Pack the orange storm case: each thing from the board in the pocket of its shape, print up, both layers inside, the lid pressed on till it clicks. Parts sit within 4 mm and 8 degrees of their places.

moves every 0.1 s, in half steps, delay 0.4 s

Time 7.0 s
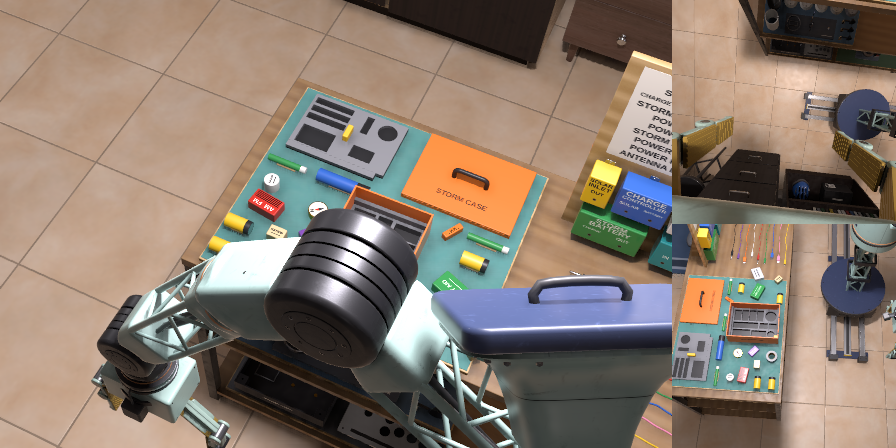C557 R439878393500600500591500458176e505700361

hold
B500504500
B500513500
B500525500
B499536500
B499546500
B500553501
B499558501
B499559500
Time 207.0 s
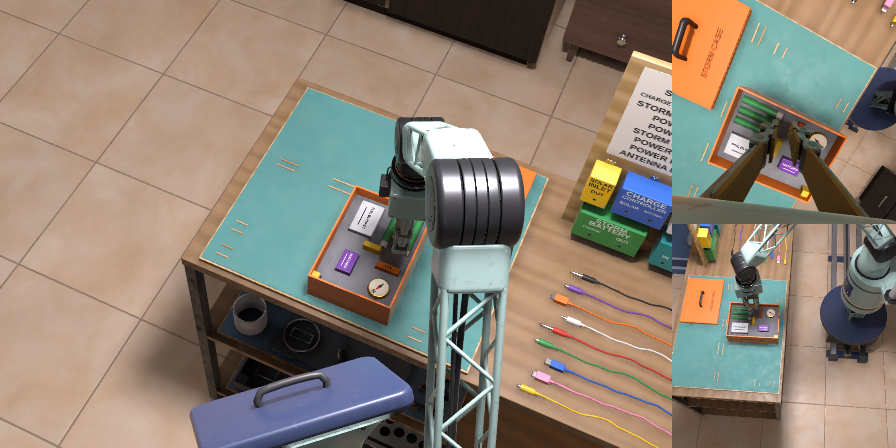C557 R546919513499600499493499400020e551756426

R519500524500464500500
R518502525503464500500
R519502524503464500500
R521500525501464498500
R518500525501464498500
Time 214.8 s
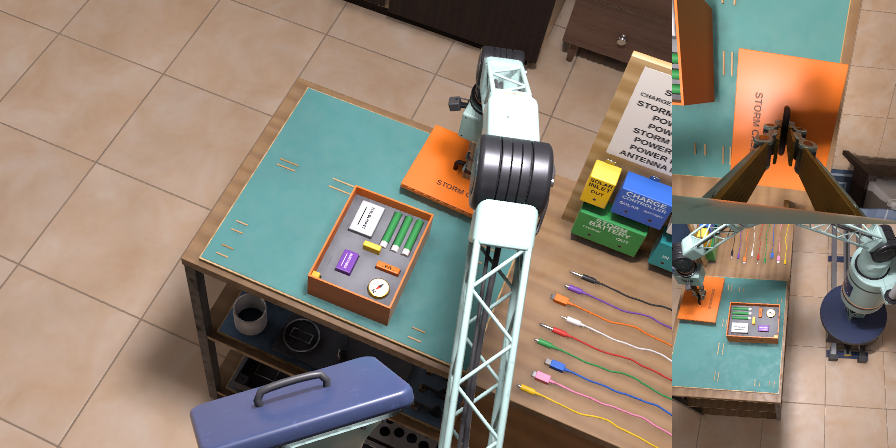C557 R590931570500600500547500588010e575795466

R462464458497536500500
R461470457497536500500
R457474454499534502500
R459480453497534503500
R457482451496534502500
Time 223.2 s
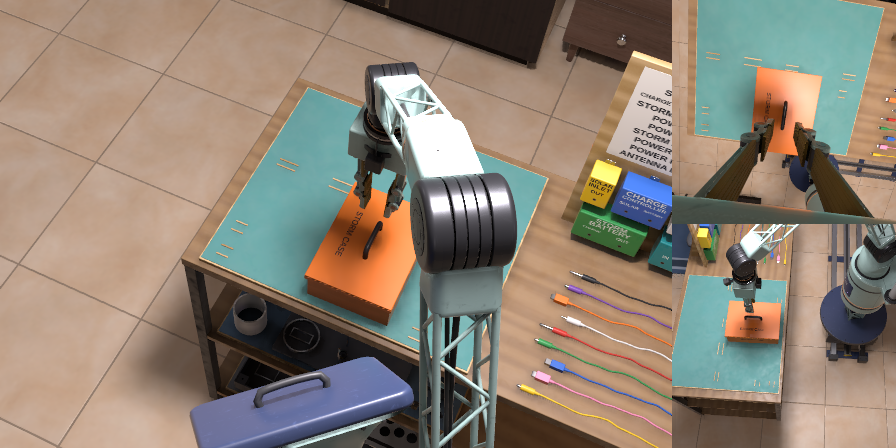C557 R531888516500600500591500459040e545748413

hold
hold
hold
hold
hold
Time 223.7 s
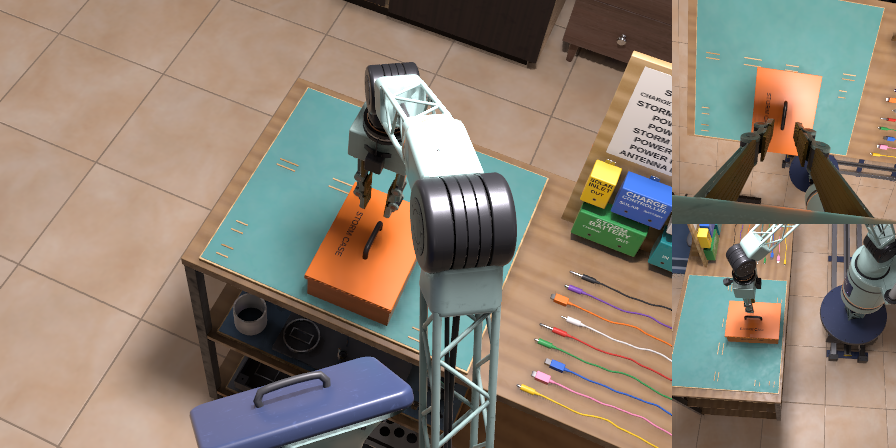C557 R531888517500600500591500459040e545748413

done
